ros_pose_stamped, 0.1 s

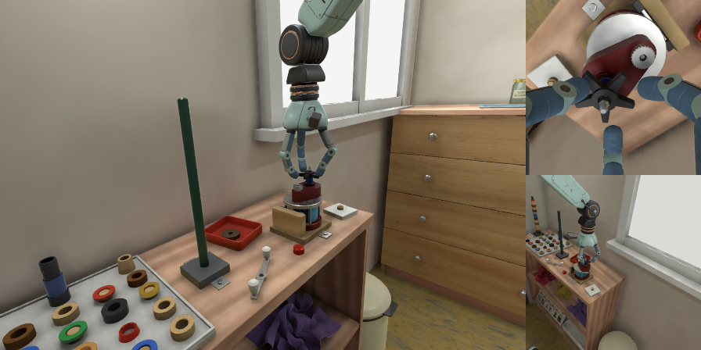R 428 -233 132, -1 0 -100, 100 -10 -1, 46, tips 0 -30 146, 27 15 146, -29 16 146. Base. Camera 302 323 289, 37 -89 -28, -93 -37 -5
pose: {position: {x: 0.4276, y: -0.2335, z: 0.1320}, orientation: {x: -0.741, y: -0.672, z: 0.006, w: 0.003}}
gripper: {position: 0.0464}
thumb: {thumb_x: 0.0000, thumb_y: -0.0301, thumb_z: 0.1463}
index: {index_x: 0.0266, index_y: 0.0154, index_z: 0.1463}
middle: {middle_x: -0.0286, middle_y: 0.0163, middle_z: 0.1465}
base: {forward: 0.0000, left: 0.0000, turn_left: 0.000}

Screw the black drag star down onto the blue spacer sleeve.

pose: {position: {x: 0.4279, y: -0.2325, z: 0.1320}, orientation: {x: -0.740, y: -0.673, z: 0.004, w: 0.003}}
gripper: {position: 0.0476}
thumb: {thumb_x: 0.0000, thumb_y: -0.0332, thumb_z: 0.1475}
index: {index_x: 0.0265, index_y: 0.0158, index_z: 0.1463}
middle: {middle_x: -0.0266, middle_y: 0.0153, middle_z: 0.1465}
base: {forward: 0.0001, left: 0.0001, turn_left: 0.000}
